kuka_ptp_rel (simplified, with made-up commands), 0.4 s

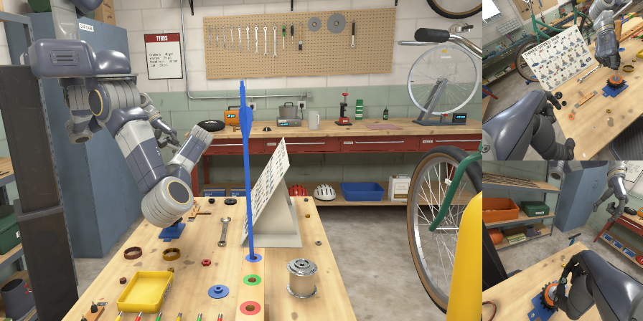R joints 75 41 -102 119 77 -83 -28, 253 -80 1005, -33 5 -94, 16 99 -1, 5, tips 18 32 106, 18 60 108, 6 44 65, -10 43 58, -22 41 52. L joints 82 58 -82 115 88 -79 -16, 364 193 1080, -19 -17 -97, -65 76 0, 41, tips 15 -9 117, 15 -85 118, 6 -44 74, -10 -40 66, -22 -39 60. Torso joints 710. Base. Camera -156 -1100 1393, 55 79 -26, 82 -58 -3

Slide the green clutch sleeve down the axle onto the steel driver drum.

R: PTP_REL {A1 5.23, A2 -2.31, A3 -9.60, A4 -6.48, A5 -3.99, A6 5.88, A7 -7.90}
R: GRIP(0.0)
L: GRIP(41.1)
